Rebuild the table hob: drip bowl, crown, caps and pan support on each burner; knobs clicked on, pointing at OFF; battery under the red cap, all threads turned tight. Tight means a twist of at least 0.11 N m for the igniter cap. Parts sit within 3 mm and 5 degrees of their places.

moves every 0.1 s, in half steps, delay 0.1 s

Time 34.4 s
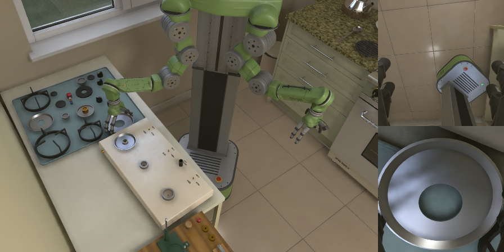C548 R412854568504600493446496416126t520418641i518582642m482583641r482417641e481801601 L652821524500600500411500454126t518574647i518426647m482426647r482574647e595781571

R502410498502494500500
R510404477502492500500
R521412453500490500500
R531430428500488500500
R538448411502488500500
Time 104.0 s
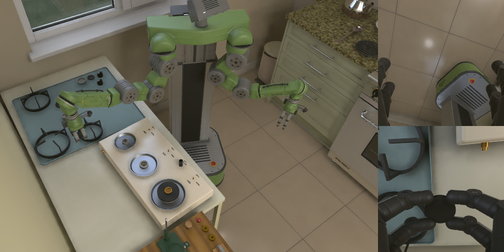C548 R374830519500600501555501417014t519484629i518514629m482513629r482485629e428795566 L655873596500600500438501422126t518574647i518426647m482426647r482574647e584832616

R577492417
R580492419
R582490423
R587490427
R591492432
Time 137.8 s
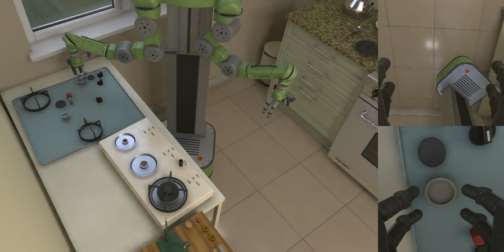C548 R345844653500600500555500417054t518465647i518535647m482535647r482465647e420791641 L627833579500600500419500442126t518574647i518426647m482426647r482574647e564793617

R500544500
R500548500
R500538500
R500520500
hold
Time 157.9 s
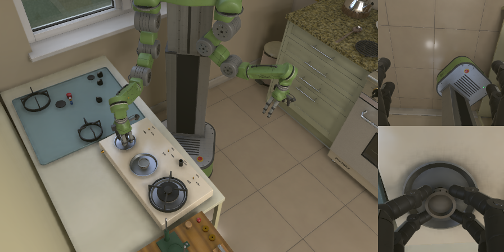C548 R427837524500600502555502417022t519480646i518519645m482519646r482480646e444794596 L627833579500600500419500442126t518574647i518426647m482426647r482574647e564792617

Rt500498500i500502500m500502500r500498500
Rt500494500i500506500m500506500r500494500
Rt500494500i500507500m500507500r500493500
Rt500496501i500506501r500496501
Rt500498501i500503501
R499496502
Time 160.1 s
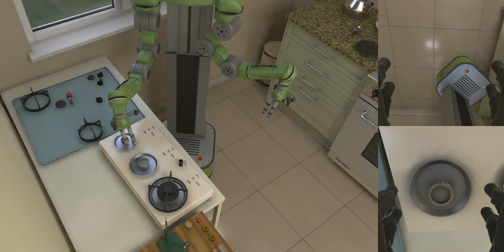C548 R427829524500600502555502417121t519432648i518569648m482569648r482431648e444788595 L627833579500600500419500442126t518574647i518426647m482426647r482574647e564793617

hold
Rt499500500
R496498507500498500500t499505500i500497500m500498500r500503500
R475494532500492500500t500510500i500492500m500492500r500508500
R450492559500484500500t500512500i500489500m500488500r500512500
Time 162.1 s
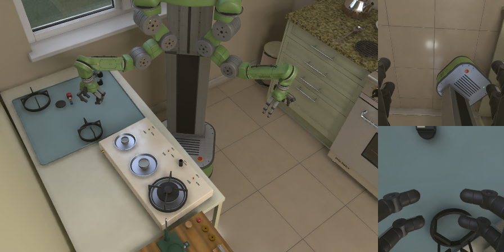C548 R376834591500600499598500479045t518469633i518530631m482529631r482471631e441790628 L627833579500600500419500442126t518574647i518426647m482426647r482574647e564793617

R468514607502468501500t500502495e504504518
R472514609502468501500t500505495r500499500e502502518
R472512607502468501500t500502499i500496499m500496499r500503499e497504516
R474512607502470501500t500500499i500500501m500500499r500499500e491504514
R474512609502470501500t500501499i500501500m500501500r500499500
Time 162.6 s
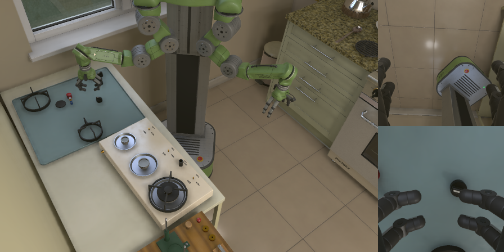C548 R367838619500600500600500509042t518470631i518528630m482528631r482472631e441791633 L627833579500600500419500442126t518574647i518426647m482426647r482574647e564793617

R474514609502470501500
R472514609502472501500
R472512609502474501500
R473512605502474501500
R476512595502478501500
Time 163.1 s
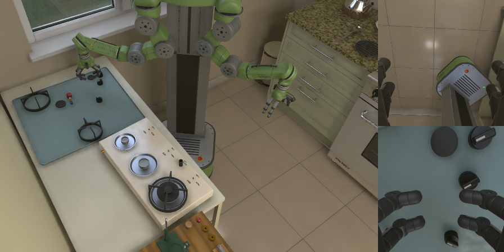C548 R360841648500600499594500535042t518471630i518529631m482529631r482471631e436790638 L627833579500600500419500442126t518574647i518426647m482426647r482574647e564793617

R480510578500484500500
R488504547502490501500
R497500516
hold
hold
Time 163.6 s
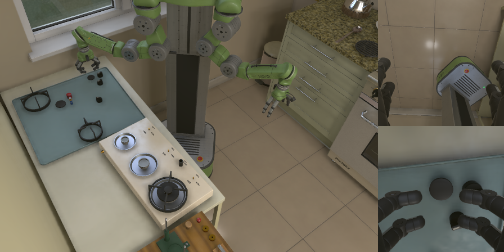C548 R356843665500600500589500547042t518471630i518529631m482529631r482471631e429789643 L627833580500600500419500442126t518574647i518426647m482426647r482574647e564793617

hold
hold
hold
R501500498
R501500498
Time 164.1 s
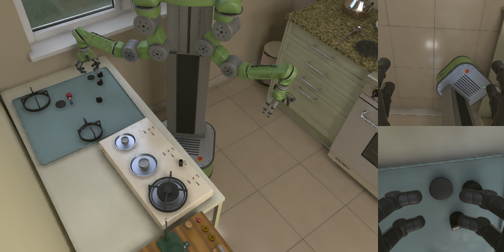C548 R356843664500600500589500546042t518471630i518529631m482529631r482471631e430789642 L627833579500600500419500442126t518574647i518426647m482426647r482574647e564793617

hold
hold
R500500500500516500500
R500500500500530500500
R499498502500536500500
R501498503500536500500
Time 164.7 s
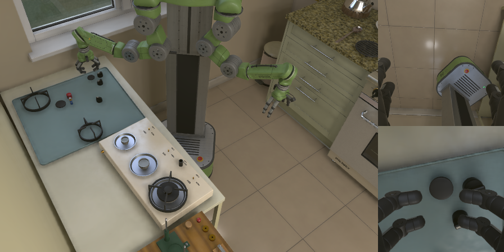C548 R356844664500600500593500537042t518471630i518529631m482529631r482471631e430790642 L627833579500600500419500442126t518574647i518426647m482426647r482574647e564793617

R502500501500536500500
R500500500500536500500
R500500500500536500500
R500500500500536500500
R500498500500536500500
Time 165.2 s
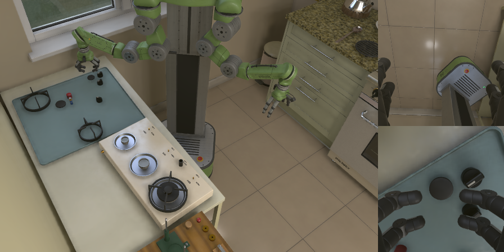C548 R356844664500600500600500504042t518471630i518529631m482529631r482471631e429792642 L627833579500600500419500442126t518574647i518426647m482426647r482574647e564793617

R502498501500536500500
R502500501500536500500
R500500500500536500500
R500500500500536500500
R502500501500534500500
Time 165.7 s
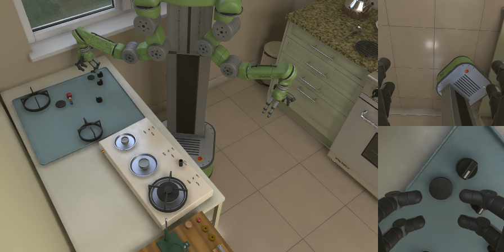C548 R356843664500600500595500470042t518471630i518529631m482529631r482471631e429793643 L627833579500600500419500442126t518574647i518426647m482426647r482574647e564793617

R501498503500520500500
hold
R500500500
hold
R500504500
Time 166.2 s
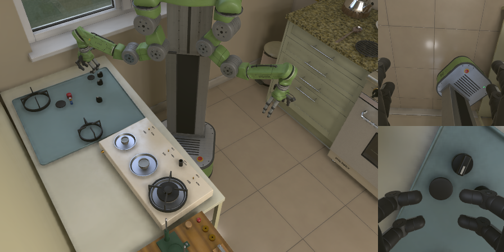C548 R357844664500600500590500456042t518471630i518529631m482529631r482471631e429794643 L627833579500600500419500442126t518574647i518426647m482426647r482574647e564793617

R500526500
R500550500
R500562500
R500560500
R502548501
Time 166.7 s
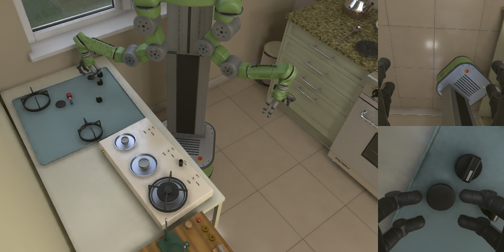C548 R356854664501600500590499456042t518471630i518529631m482529631r482471631e429798642 L627833579500600500419500442126t518574647i518426647m482426647r482574647e564793617

R502536501
R502518501
hold
R503510499t500499502
Rt500499502
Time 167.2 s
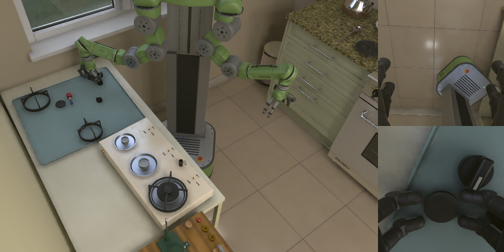C548 R356859664499600501590501456041t518472629i518529631m482529631r482471631e430801642 L627833579500600500419500442126t518574647i518426647m482426647r482574647e564793617

Rt500502502i500497500m500497500r500503500
Rt500508501i500492500m500492500r500508500
Rt500511501i500488500m500488500r500512500
Rt500510501i500488500m500489500r500511500
Rt500502501i500500499m500498500r500505500
Rt500497499i500497498m500496498r500503498
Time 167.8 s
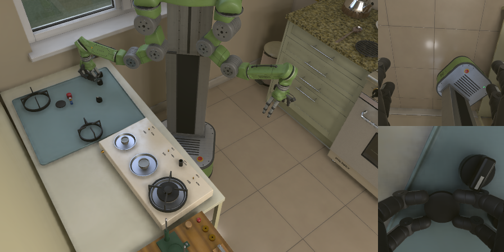C548 R356859664499600502590502456026t518479631i518521631m482521632r482479631e430801642 L627833579500600500419500442126t518574647i518426647m482426647r482574647e564793617

Rt500502496i500491495m500490494r500508495
Rt500506496i500485493m500485492r500514492
Rt500507496i500486493m500485492r500515492
Rm500488494
Ri500489495
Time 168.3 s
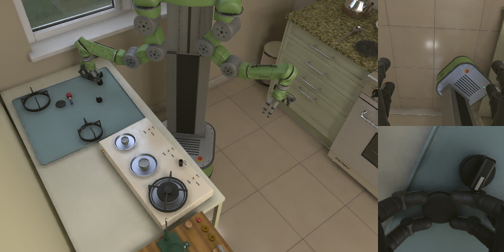C548 R356860664499600501590501456023t518479629i518518629m482517629r482480630e430801642 L627833579500600500419500442126t518574647i518426647m482426647r482574647e564793617

hold
hold
R504486499
R504462499
R501430496
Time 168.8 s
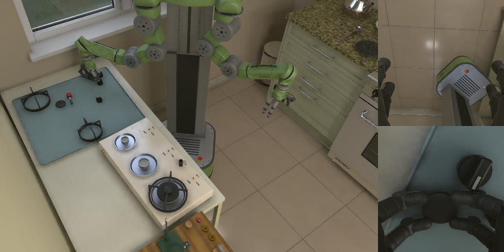C548 R357858664500600501590500456022t518479629i518518629m482517629r482481629e430801642 L627833579500600500419500442126t518574647i518426647m482426647r482574647e564793617

R503416486
R512430453
R522458417e527484475
R524476396e534492474
R526484393e532498475
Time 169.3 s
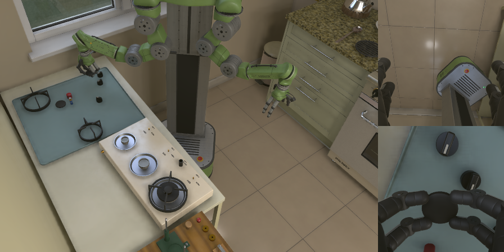C548 R360842652500600501590501456022t518479629i518518629m482517629r482481629e433795639 L627833580500600500419500442126t518574647i518426647m482426647r482574647e564793617

R526488393498500499500e529502478
R525488394e523502480
R526488393e518502483
R526488393e511502485
R526486393e506500483
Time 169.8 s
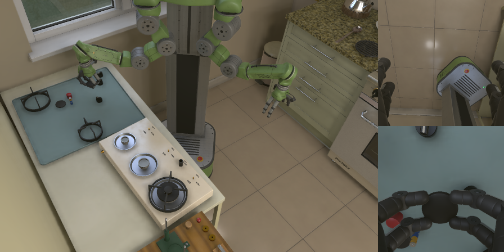C548 R366839623499600501590501456022t518479629i518518629m482517629r482481629e440795634 L627833579500600500419500442126t518574647i518426647m482426647r482574647e564793617

R526488393e501500484
R528488393e498498480
R531486396e496498480
R536486398497500501500e497498478
R543486398e498496476
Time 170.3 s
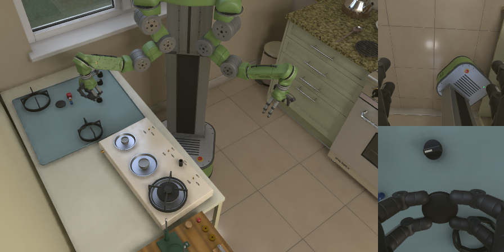C548 R374836595499600501590501456022t518479629i518518629m482517629r482481629e440795629 L627833579500600500419500442126t518574647i518426647m482426647r482574647e564793617

R550486403e501492477
R555486407e502490475
R562486411
R567486415
R569486415
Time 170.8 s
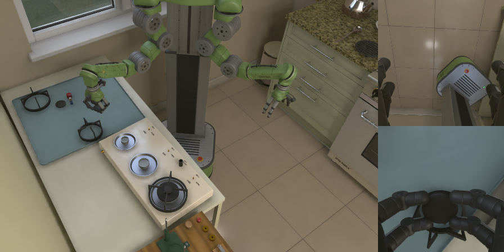C548 R388833570499600501590501456022t518479629i518518629m482517629r482481629e440793622 L627833579500600500419500442126t518574647i518426647m482426647r482574647e564793617

R570486416
R570486418
R572488419
R572486419500500500500
R572486419
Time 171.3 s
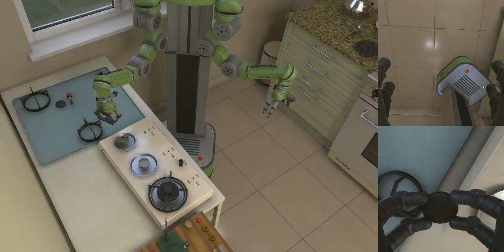C548 R407829547499600501590502456022t518479629i518518629m482517629r482481629e441792613 L627833579500600500419500442126t518574647i518426647m482426647r482574647e564793617

R570488418
R569494420
R562504430
R548512444
R527508469
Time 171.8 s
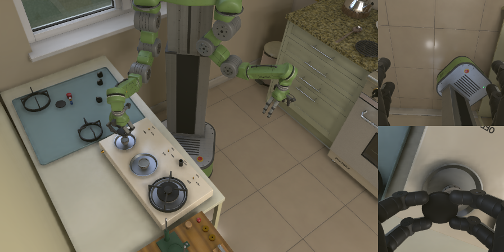C548 R425829527498600502590502456022t518479629i518518629m482517629r482481629e444791598 L627833579500600500419500442126t518574647i518426647m482426647r482574647e564793617

Re506468506
R499498502
Re504466514
R499498502498500499500
hold
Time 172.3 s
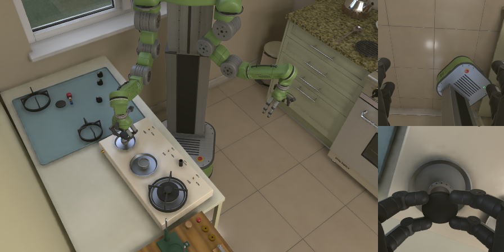C548 R427830524499600501590501456022t518479629i518518629m482517629r482481629e444792595 L627833579500600500419500442126t518574647i518426647m482426647r482574647e564793617

R497502501
R497514503
R497524503e503512505
R499528504e502510507
R499524504497500501500
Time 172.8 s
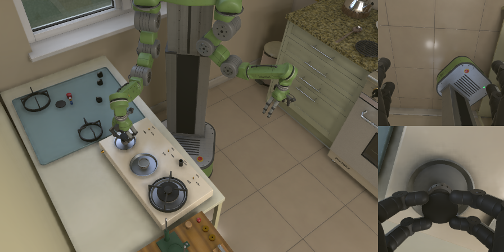C548 R427833524499600500590501456022t518479629i518518629m482517629r482481629e444793595 L627833579500600500419500442126t518574647i518426647m482426647r482574647e564793617

R501520503
R501518503
R499510502500500500500
hold
hold
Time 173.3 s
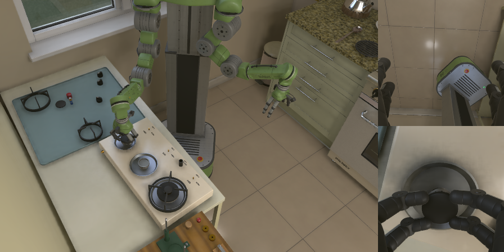C548 R427838524498600499590501456022t518479629i518518629m482517629r482481629e445796597 L627833579500600500419500442126t518574647i518426647m482426647r482574647e564793617

Rt500503499i500494498m500494498r500508497
Rt500499500i500499500m500499500r500501500
Ri500501500m500501500r500499500
Rt500498500i500501500m500502500r500499500
Rt500498500i500502500m500502500r500499500
Rt500497499i500503500m500503500r500498499
Rt500493501i500510501m500510501r500493500
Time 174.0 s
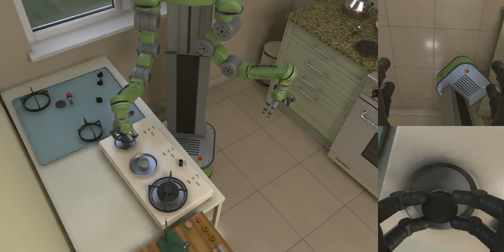C548 R427838524498600499590501456027t518476629i518520629m482519629r482478630e445796597 L627833579500600500419500442126t518574647i518426647m482426647r482574647e564793617

Ri500511502m500512501r500492501
Rt500497501i500508501m500508501r500494501
Ri500502501m500503501r500498501
hold
Rm500499500
Rm500499500
Rt500500501
hold
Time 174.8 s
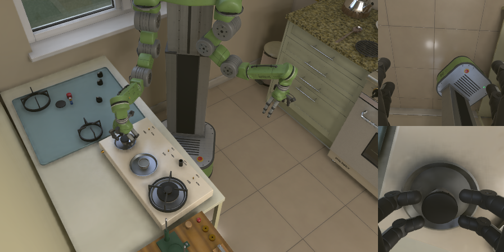C548 R427838524498600499590501456042t518471631i518529630m482529631r482471631e445796597 L627833579500600500419500442126t518574647i518426647m482426647r482574647e564793617

hold
hold
R499498504
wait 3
R499472502t500496502i500505503m500505503r500495503
R494446506
R471442524500504500500
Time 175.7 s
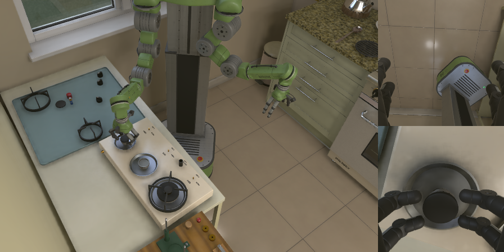C548 R427836524498600499590501456044t518470631i518530631m482530631r482470631e445795597 L627833579500600500419500442126t518574647i518426647m482426647r482574647e564793617

R447456545500508500500t500498501
R427476560501510498500
R416494567503510499500
R414504568502512501500
R414508566502512501500
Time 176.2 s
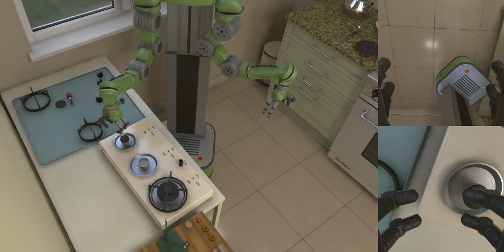C548 R413827536499600499586501450052t518466633i518533633m482534633r482466634e441790603 L627833579500600500419500442126t518574647i518426647m482426647r482574647e564793617

R416510567500512500500
R416512567500514500500
R416512567502514501500
R416510567502512501500
R416510569502514501500
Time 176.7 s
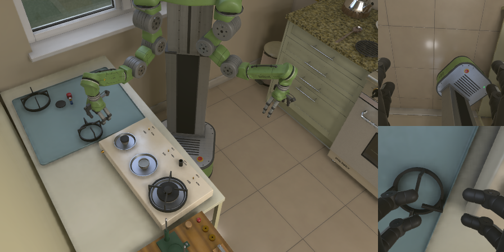C548 R390829553500600500580500440052t518466633i518533633m482534633r482466634e435792611 L627833579500600500419500442126t518574647i518426647m482426647r482574647e564793617

R416510567499514502500
R416510567499514502500
R416510567502514501500
R416512569502514501500
R416510569499512502500
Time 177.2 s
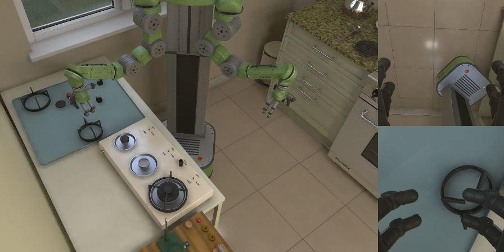C548 R368832571500600500572500430052t518466633i518534633m482534633r482466634e426793615 L627833579500600500419500442126t518574647i518426647m482426647r482574647e564793617

R418510567499512502500
R418510567500512500500
R416510567502512501500
R416510567501512503500
R418510567499512502500
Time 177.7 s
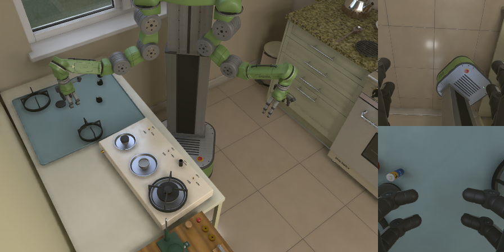C548 R345836589501600500563500423052t518466633i518534633m482534633r482466634e413791618 L627833579500600500419500442126t518574647i518426647m482426647r482574647e564793617

R419508566499512502500
R428506558499510502500
R442506548501506503500
R467502529501504503500
hold
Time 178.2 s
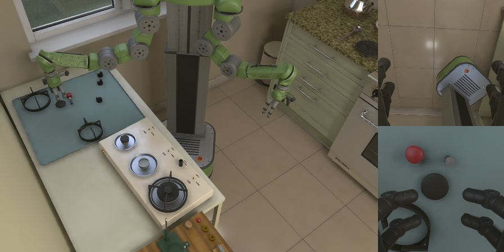C548 R325838605501600500556499417052t518466633i518534633m482534633r482466634e398787622 L627833579500600500419500442126t518574647i518426647m482426647r482574647e564793617

hold
hold
hold
hold
hold
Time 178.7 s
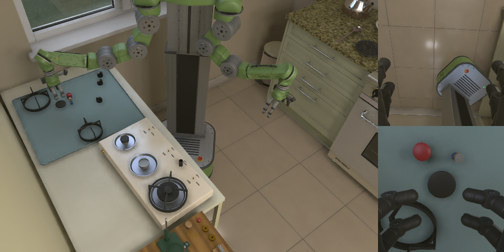C548 R323838606500600500555500417052t518466633i518534633m482534633r482466634e398787623 L627833579500600500419500442126t518574647i518426647m482426647r482574647e564793617

R503498499
hold
hold
hold
R501530503
R501564503
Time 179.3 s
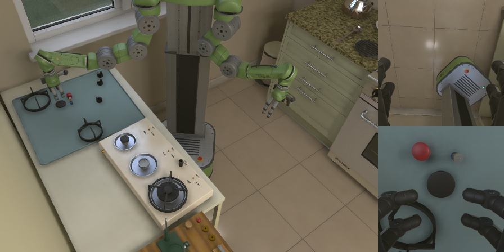C548 R323838605500600500555500417052t518466633i518534633m482534633r482466634e398787622 L627833579500600500419500442126t518574647i518426647m482426647r482574647e564793617

R502580501
R502576501
R502560501
R501540503
R503520503
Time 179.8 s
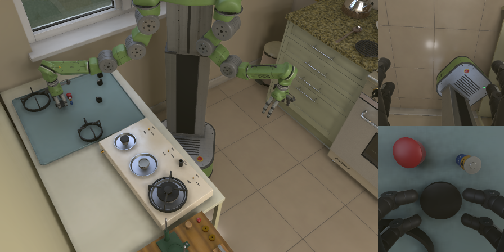C548 R323857605501600500555500417052t518466633i518534633m482534633r482466634e398793622 L627833579500600500419500442126t518574647i518426647m482426647r482574647e564793617

hold
hold
R502504501t500507497i500495497m500495497r500505497
R500506500t500511497i500489497m500489497r500511497
Rt500502498i500497499m500497499r500504499
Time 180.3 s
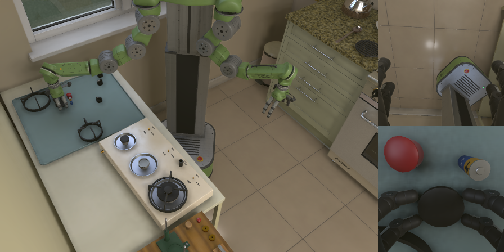C548 R324859605500600500555500417049t518467633i518533633m482533633r482467633e399794623 L627833579500600500419500442126t518574647i518426647m482426647r482574647e564793617

R501502503t500503498i500494499m500493499r500506499
Rt500507497i500488497m500487497r500512497
Rt500509497i500487496m500486496r500513496
Rr500513496
Rt500507498
R502498501
R502480501
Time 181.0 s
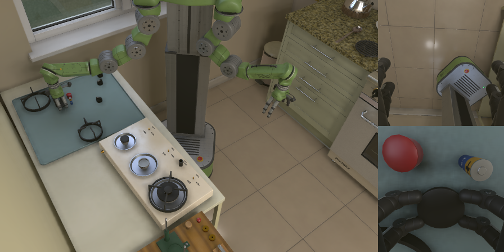C548 R324860605500600500555500417041t519471631i518529631m482529631r482471631e399794623 L627833579500600500419500442126t518574647i518426647m482426647r482574647e564793617

R502456501
R499424502
R507406498
R528410480
R553432457
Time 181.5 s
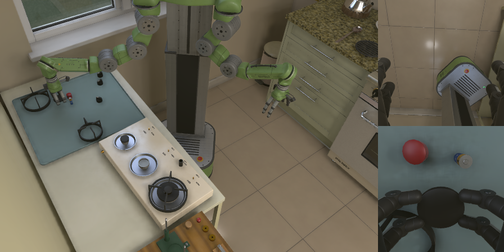C548 R324846605500600500555500417041t519471631i518528631m482529631r482471631e399791623 L627833579500600500419501442126t518574647i518426647m482426647r482574647e564793617

R572458438
R581476428
R587484424
R587486424
R587486424
